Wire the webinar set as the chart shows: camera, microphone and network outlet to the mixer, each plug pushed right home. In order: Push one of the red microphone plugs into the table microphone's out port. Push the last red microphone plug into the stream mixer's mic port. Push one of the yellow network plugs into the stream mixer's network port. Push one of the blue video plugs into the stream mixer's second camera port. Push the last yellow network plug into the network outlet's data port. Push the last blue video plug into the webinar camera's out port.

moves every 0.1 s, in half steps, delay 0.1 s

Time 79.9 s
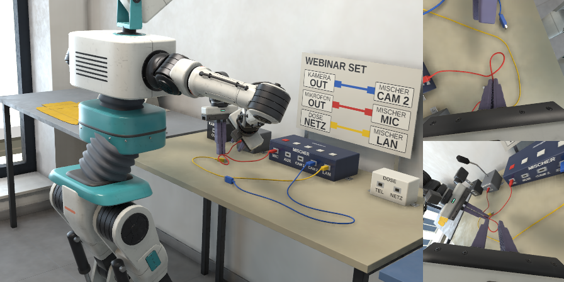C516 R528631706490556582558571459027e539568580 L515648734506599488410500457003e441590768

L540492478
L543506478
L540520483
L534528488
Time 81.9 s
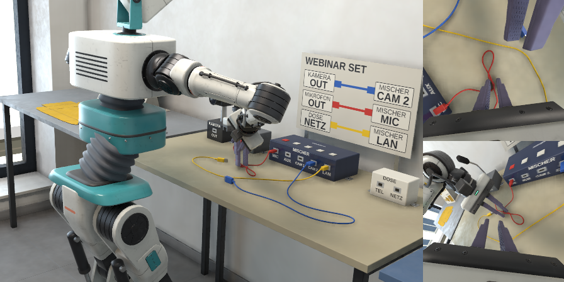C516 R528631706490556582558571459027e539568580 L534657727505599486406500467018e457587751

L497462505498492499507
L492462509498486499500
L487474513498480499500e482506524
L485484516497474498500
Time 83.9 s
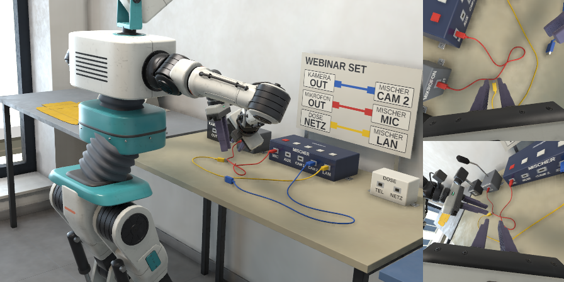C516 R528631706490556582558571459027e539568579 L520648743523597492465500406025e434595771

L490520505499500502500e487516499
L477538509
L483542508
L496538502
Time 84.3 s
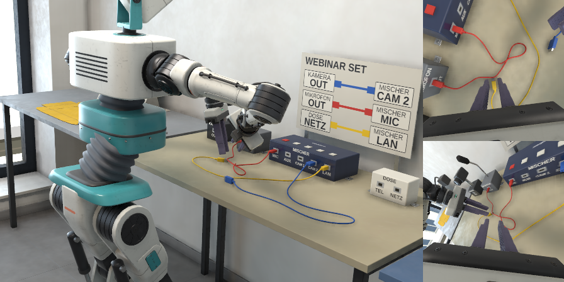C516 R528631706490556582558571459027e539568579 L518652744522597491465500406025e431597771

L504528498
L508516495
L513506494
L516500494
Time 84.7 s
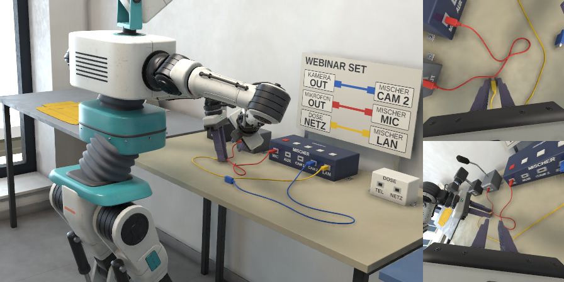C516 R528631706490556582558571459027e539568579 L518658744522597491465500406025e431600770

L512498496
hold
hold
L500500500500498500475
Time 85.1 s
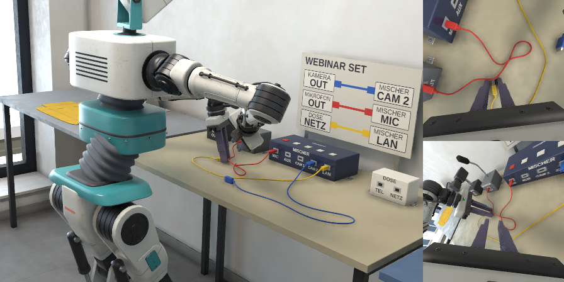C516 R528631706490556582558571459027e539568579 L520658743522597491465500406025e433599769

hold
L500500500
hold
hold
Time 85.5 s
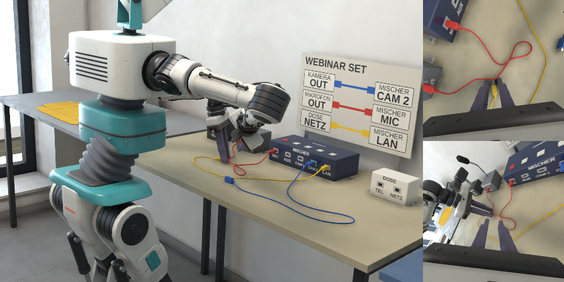C516 R528631706490556582558571459027e539568579 L520658743522597492466500406021e433599769

hold
L500496500
L492478502498498499500
L486460503497496498500
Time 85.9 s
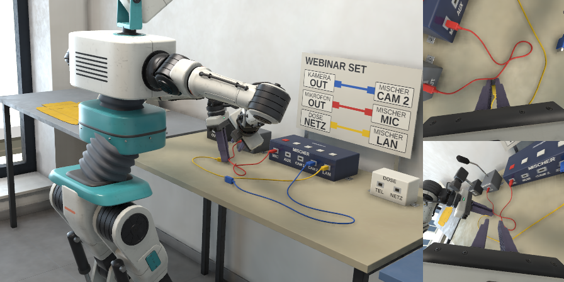C516 R528631706490556582558571459027e539568579 L520658743522597492465500406012e433599769

L489462498492490497500
L497472493488482497500
L503480488483476496500
L505488484482474495500
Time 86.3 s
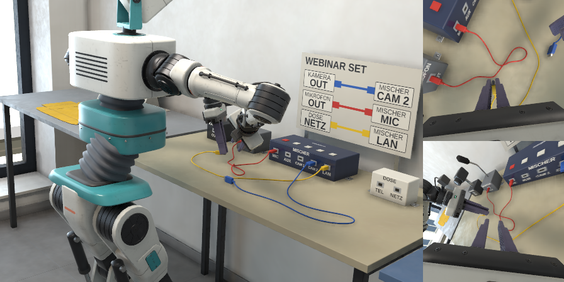C516 R528631706490556582558571459027e539568579 L518650743526596488473495404012e430598772

L509490482482472495500
L511490483483470494500
L509490482481470493500
L508488484481472493500
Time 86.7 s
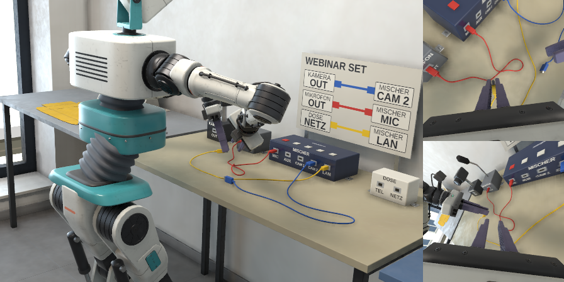C516 R528631706490556582558571459027e539568579 L520648739532593481494482402012e427602771

L508490484482472495500
L511490483480472494500
L510490485480472494500
L510488485481470493500
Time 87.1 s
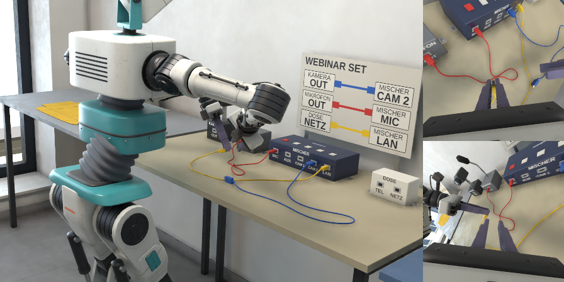C516 R528631706490556582558571459027e539568579 L522645735541588476514467407012e424606769

L510488485483470494500
L511488486483472494500
L510490485480472494500
L510490485480472494500e486528477
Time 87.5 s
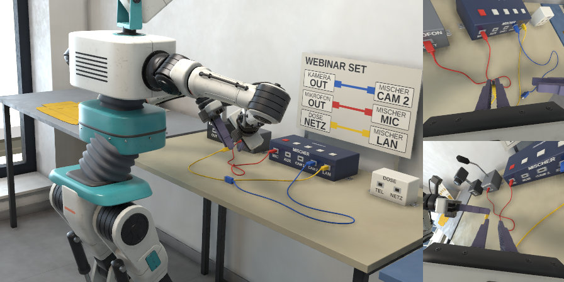C516 R528631706490556582558571459027e539568579 L524643732551582474533454418012e420611767

L509488487483472494500
L509488487483470494500
L510488485481470493500
L510488488480472494500
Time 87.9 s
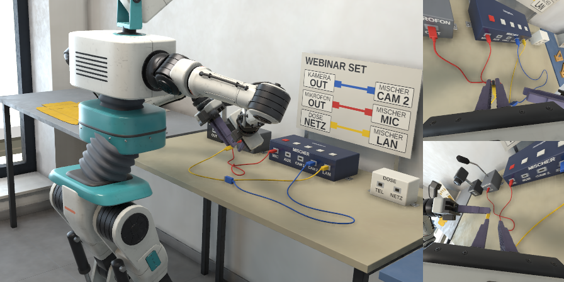C516 R528631706490556582558571459027e539568580 L526640729560576475547441435012e417616762

L509490489482474495500
R497502505 L506492490486476496500
R482506524 L505494492490482496500
R471510541499498502500 L504496493492490497500
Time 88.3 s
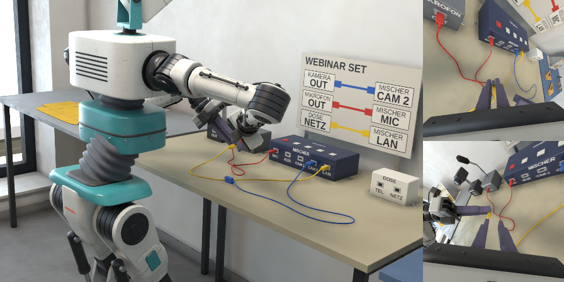C516 R527631706490556582557571459027e539568580 L528638727568570479556431454012e415621757

R480508532
L500498500500498500500
R498500499 L500498500
hold
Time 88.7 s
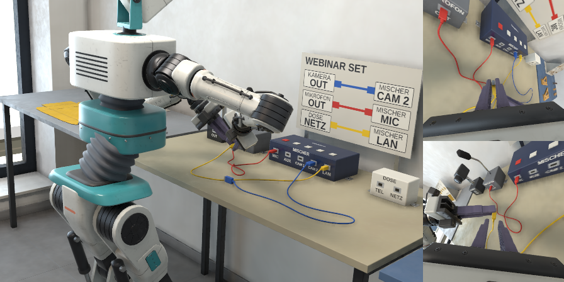C516 R523633712489556582557571459027e542575585 L528637726570568480558429459012e415623755

R501502503
R499508516
R498516529
R499522535499498497500e513530535
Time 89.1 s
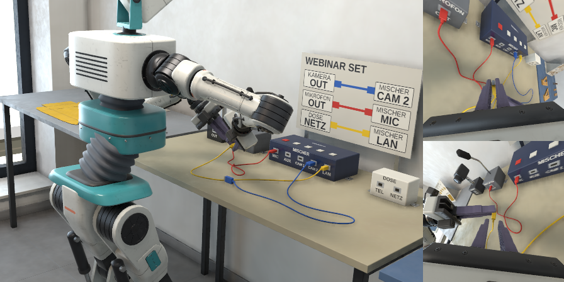C516 R523634713489556582557571459027e542577586 L529637726570569480558429459012e415623755

R500522533
R500514526
R499510516
R500504507
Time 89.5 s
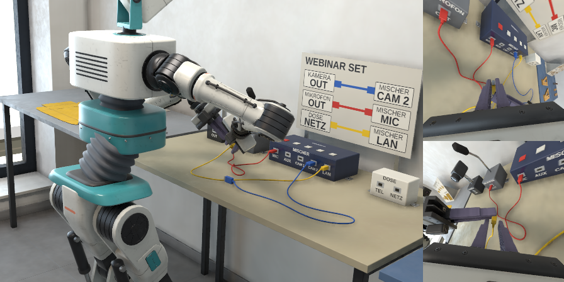C516 R523638720488557582559570460027e544583593 L529637726570569480558429459012e415623755

hold
R500500500
R500500500500500500473
hold
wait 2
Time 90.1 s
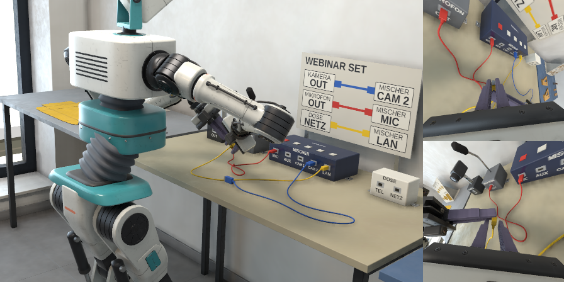C516 R523638721489557582559570460027e544584594 L529637726570569480558429459012e415623755

hold
hold
L500500500498500499515
L500500500498500499510
L500500500500500500500
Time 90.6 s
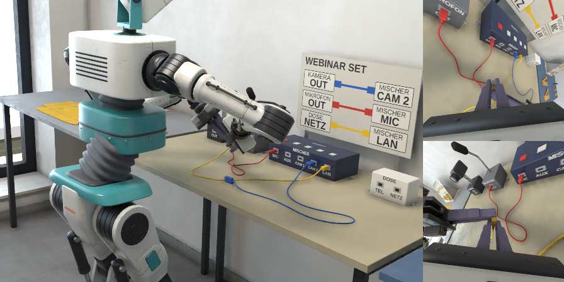C516 R523639721489557582559570459013e544584594 L528637726570568480558429459012e415623755

hold
L497498501
L484484506
R506500499498500499500 L470468514
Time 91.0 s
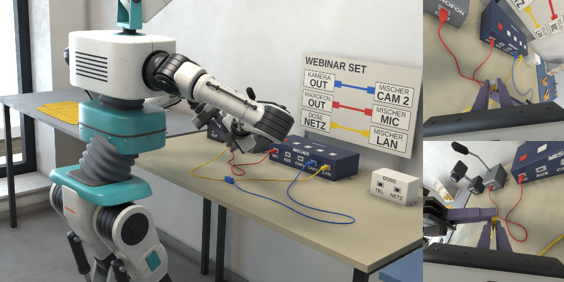C516 R523638721489556582559570460013e544584594 L528637726570568480558429459022e415623755

R533490493490504489500 L461458516
R564480489481508478500 L458458514
R575474486476510475500 L474474507
R579474484476512475500
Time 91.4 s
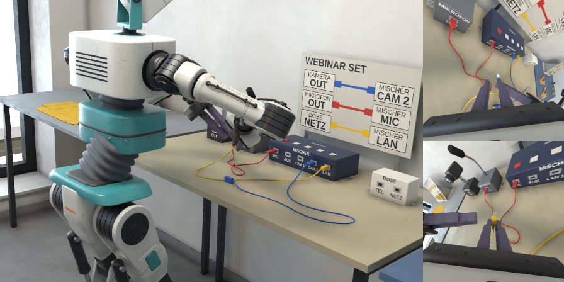C516 R530636720496563578563562453013e546582595 L520629729570568480557429459022e411621759

R579474484477512473500
R579474484477510473500
R578474481476510475500
R579478477477510476500e513484518
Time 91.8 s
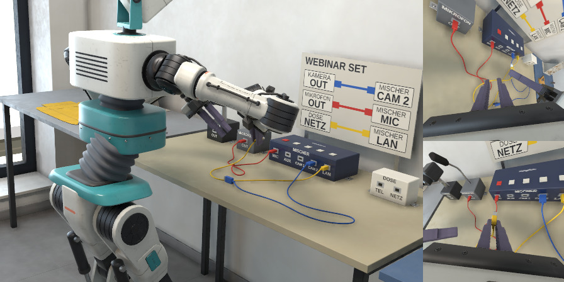C516 R548630716515575564568539438013e548578599 L519628729570568480558429459022e410621760

R578488467484508480500e504480498
R577498454488506485500e495480475
R575510439492504490500e485478457
R576518430494504494500e480472447
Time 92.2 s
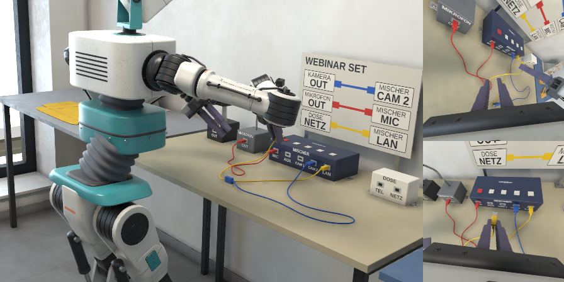C516 R565628709530579553569520430013e549574599 L519628729570568480558429459022e410621760

R575522427496502495500
R575522427496502495500
R574522426496502495500
R574522426496502495500
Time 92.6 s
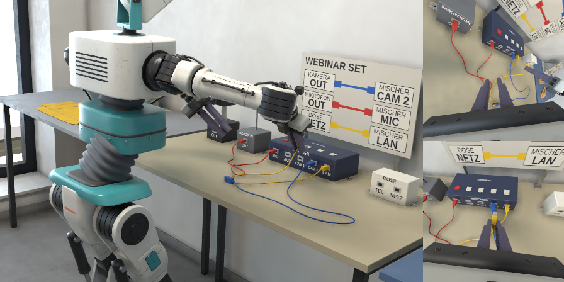C516 R582632693535580549568514428013e544569587 L519628729570568480558429459022e411621760

R575522427496502495500
R575522427496502495500
R574524426496502495500
R574524426496502495500
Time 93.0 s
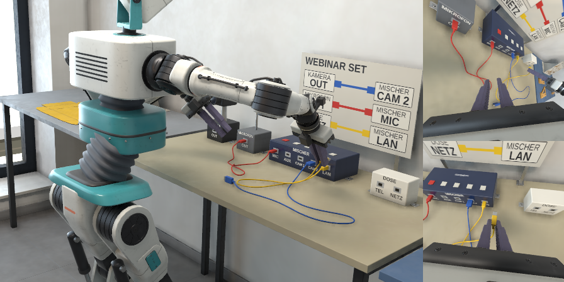C516 R598637677538580546568510427013e540565580 L519628729570568480558429459022e411621760

R575522427496502495500
R575522427496502495500
R574522426494502494500
R572522428494502494500
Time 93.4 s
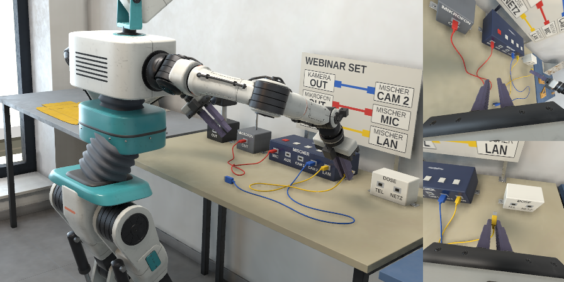C516 R615642660541580544567506426013e539564579 L519628729570568480558429459022e411621760

R574522433495502497500
R571522441495502497500
R563522462496502495500
R551520483
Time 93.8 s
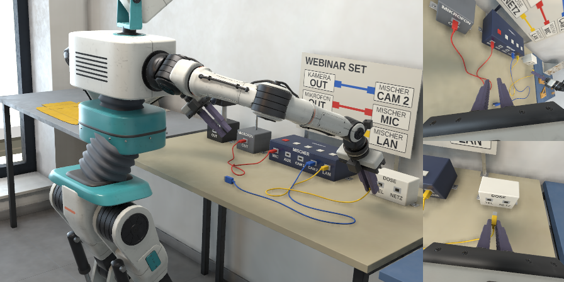C516 R631647646544580541567502425013e541568582 L519628729570568480558429459022e411621760

R533514500
R522508510
R519504515
R518502516
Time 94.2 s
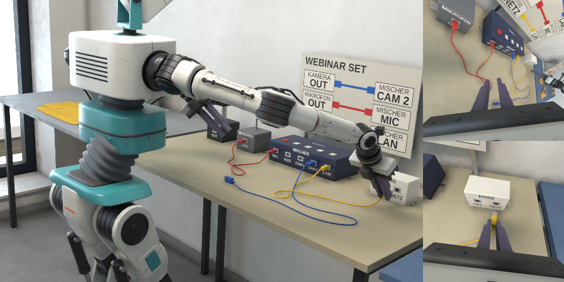C516 R639651644545580540566500425013e544573588 L519628729570568480558429459022e411621760

R511500512
hold
hold
hold
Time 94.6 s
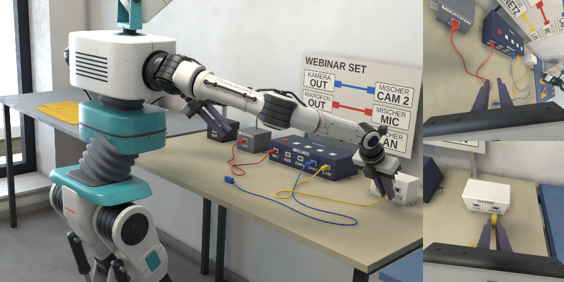C516 R642651647545580540566500425013e546575591 L519628729570568480558429459022e411621760

hold
hold
R507500504e507496512
R512500508499500502500
R512498510
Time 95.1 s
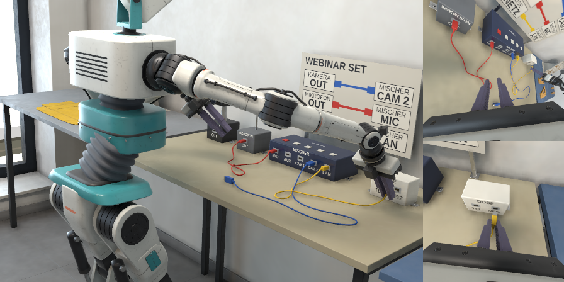C516 R643651647545580540566500425013e546574592 L519628729570568480557429459022e410621760

R509500508
R508498505
R507500507
R509500508
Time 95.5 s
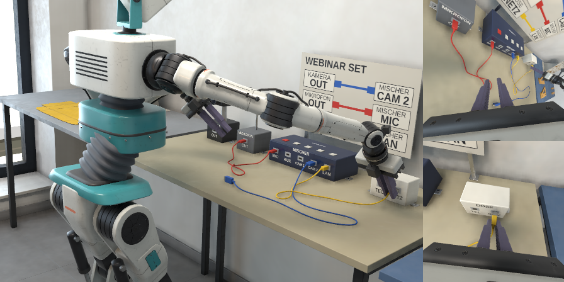C516 R645651649545580539566500425013e548575596 L519628729570568480558429459022e410621759

R512500510
R514500511 L500500500
R515500514
R516500515
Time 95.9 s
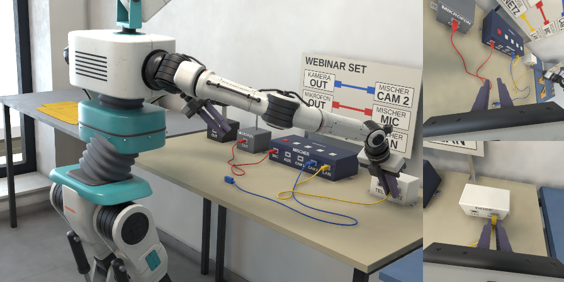C516 R646651650544581539566500425013e549576599 L519628729570568480557429459022e410621759

R518500516
R515500514
hold
hold
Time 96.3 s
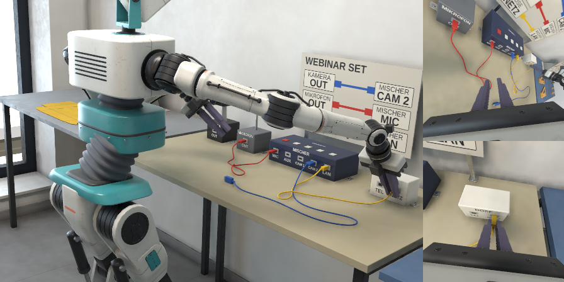C516 R647651651543581538566500425013e550577601 L519627729570568480557429459022e410621759

R508500505
R502500501502500497514
R502500501
hold
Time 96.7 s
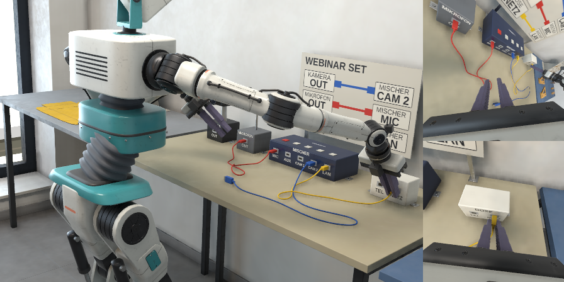C516 R647651651544581539566500425013e549577600 L519628729570568480558429459022e410621759

hold
R497498498 L493500503501500498512
R481476488 L464506515506504494500
R462456481500496500500 L430512531512508489500
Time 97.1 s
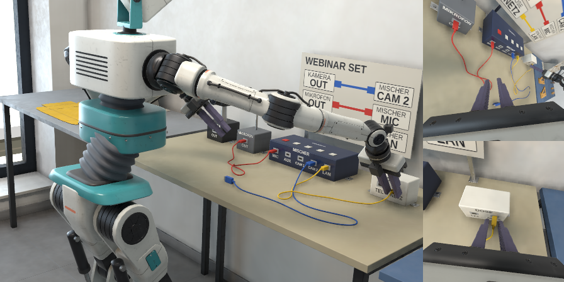C516 R647650651544581539566500425027e549576600 L518628730571568480557429458022e409621760

R442454491498488499500 L415514536514510485500
R428470509497480501503 L415514536514512485500
R416486524496470502500 L417516537513512487500
R404494536494464501500 L422514533512510489500
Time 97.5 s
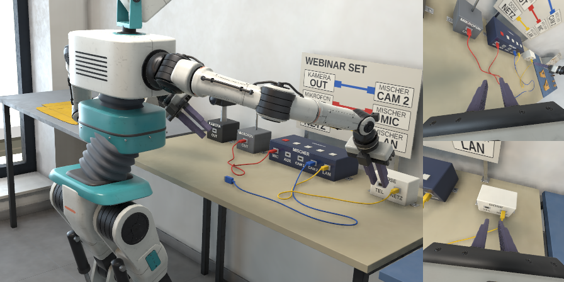C516 R633642650540581542574498433027e544569586 L499631738576562481545429447034e384619763

R399498540494462501500 L452508519507506493500
R398500541494462501500
R398500541493462503500
R396498540493460503500
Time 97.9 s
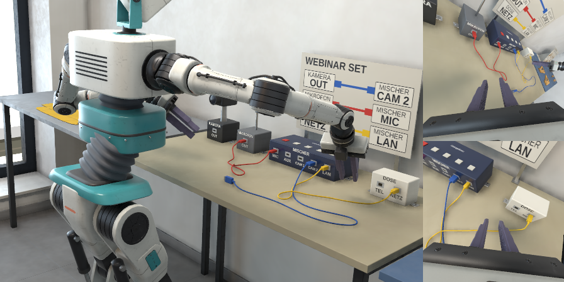C516 R611641659528583548590495456030e539564579 L491632741578559481540429442034e366612764

R397498539494460501500
R397500539494462501500
R397500539494462501500 L500500500
R397500539494462501500
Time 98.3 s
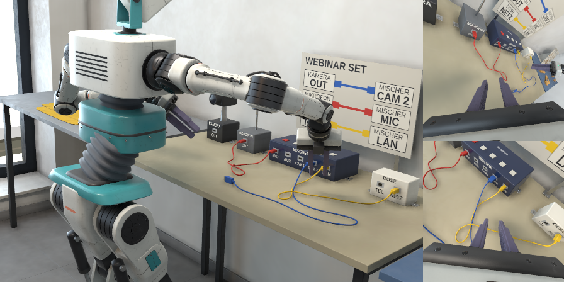C516 R588641667513586550599494485030e537561576 L491632741578560481540429442034e367612764

R398498537493462503500
R398498537493462503500
R398498537494462501500
R398500537494462501500
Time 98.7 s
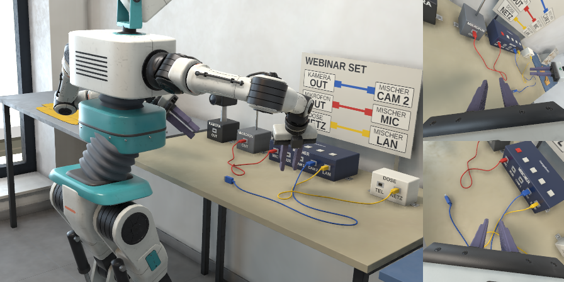C516 R565640676498588547599495514030e537561577 L491632741578560481540429442034e367612764

R399500535494462501500
R399498535494462501500
R399498535494462501500
R399498535494462501500e529528547
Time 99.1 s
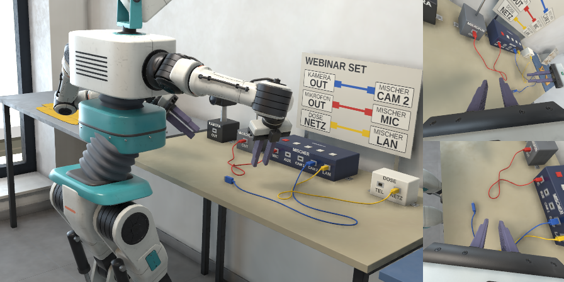C516 R545640682487590542592496539030e541566582 L491632741578560481540429442034e367612764

R404502531493464500500e531528555
R412506529493468500500e529532559
R432518521496476502500
R457526515499484502500
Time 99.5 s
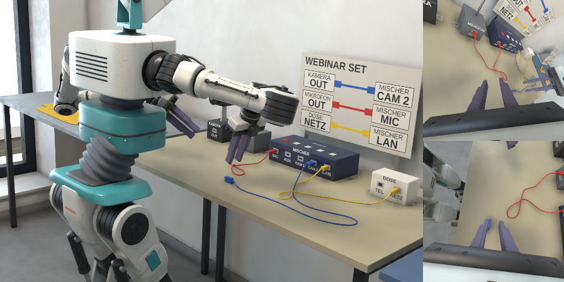C516 R522641690476592531577498564030e547573593 L491632741578560481540429442034e367612764

R479528508499492502500
R493524503
R500512500
R500502500500500500500
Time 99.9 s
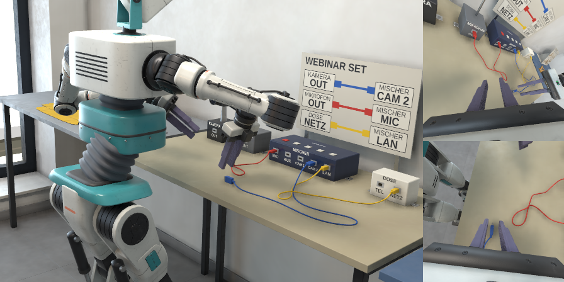C516 R518647691473592529573500568030e549577598 L491632741578560481540429442034e367612764

R500500500
R500500500
R500504500
R497518501499498497500
R497534501498498496500
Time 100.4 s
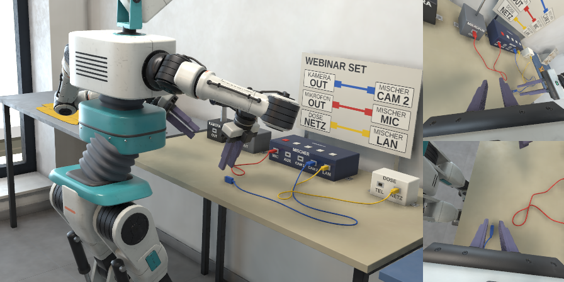C516 R518647692474592529573499568030e548577598 L491632741578560481540429442034e367612764

R497540501
R500536500
R500526500
R500516500
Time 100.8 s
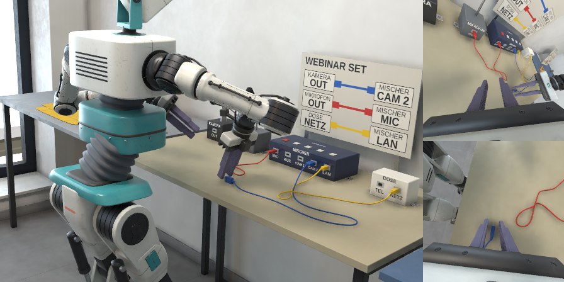C516 R517656692475593528573499569030e548581600 L491632741578560481540429442034e367612764

R500508500
hold
hold
R500500500500500500470
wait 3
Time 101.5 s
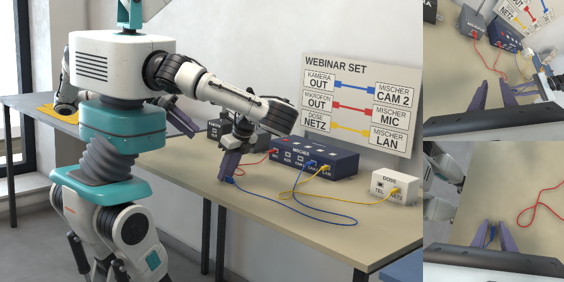C516 R517657692475593528573499569030e548581600 L491632741578560481540429442034e367612764

hold
hold
R500496500
R501476503500502500500
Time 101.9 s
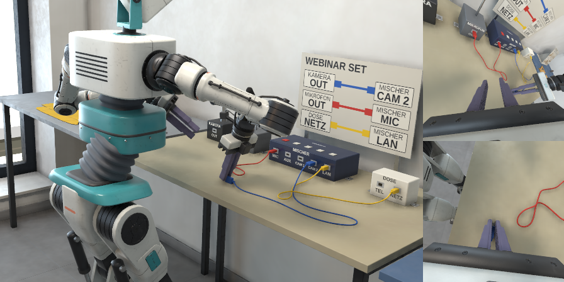C516 R517657692475593528573499569010e548581600 L491632741578560481540429442034e367612764

R497458508501506503500
R495460516502514508500
R494472525501522513500
R491484532501528517500
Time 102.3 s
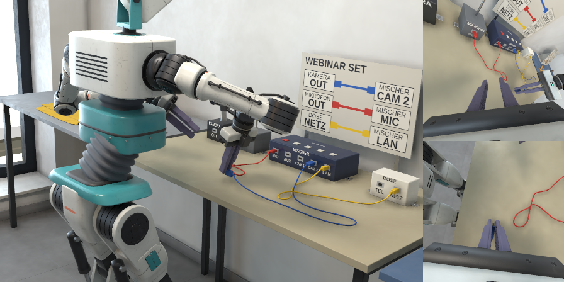C516 R517650694474592530576501565010e549580600 L491632741578560481540429442034e367612764

R490490538501530517500
R490492538504530517500
R491492537504532517500
R491490537504532517500
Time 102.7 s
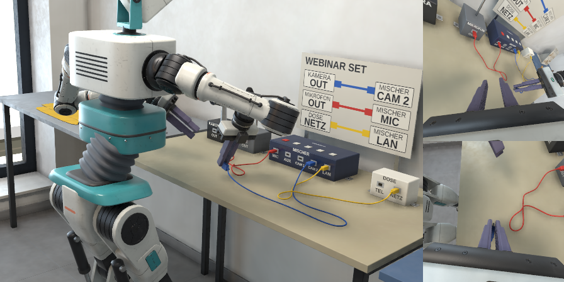C516 R515647701470588537588511546010e549582603 L491632741578560481540429442034e367612764

R491490540503532518500e502506515
R491492540503532518500
R492490538504532517500
R492490538504532517500
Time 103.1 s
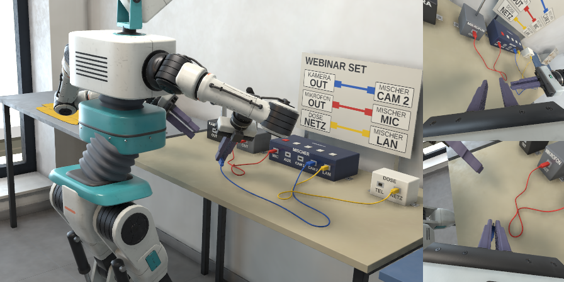C516 R513645710468583546594523523010e549584606 L491632741578560481540429442034e367612764

R491490537503532518500
R492492538501532517500
R492492538501532517500
R493492536504532517500
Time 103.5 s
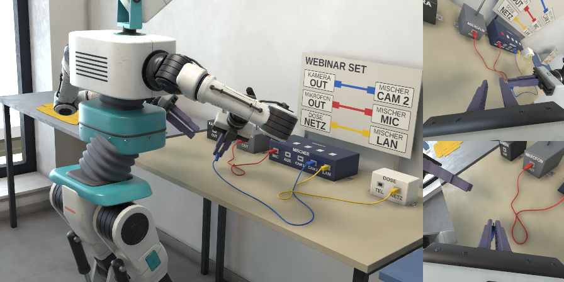C516 R511643718470578555593536500010e549587608 L491632741578560481540429442034e367612764

R495490537504532517500
R492490538503532518500
R492492538503532518500
R495492537504532517500
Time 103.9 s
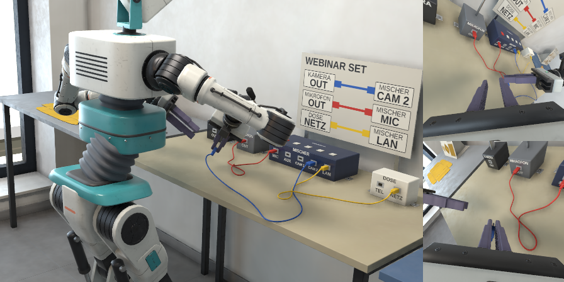C516 R509641727474573563585548479010e548592612 L491632741578560481540429442034e367612764

R495490537501532517500
R493490536501532517500
R493492536502532515500
R495492534504532517500e484530528
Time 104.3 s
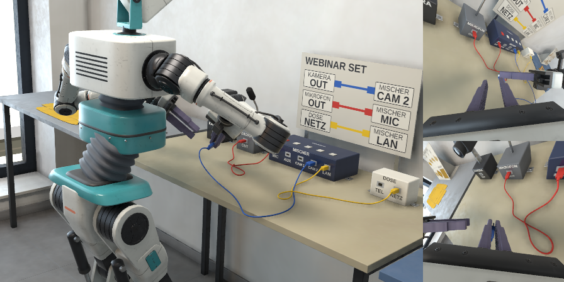C516 R508639735481570569570559460010e545598618 L491632741578560481540429442034e367612764

R496492536503532518500
R496492533501532517500
R495494530500528514500
R498494522502520511500
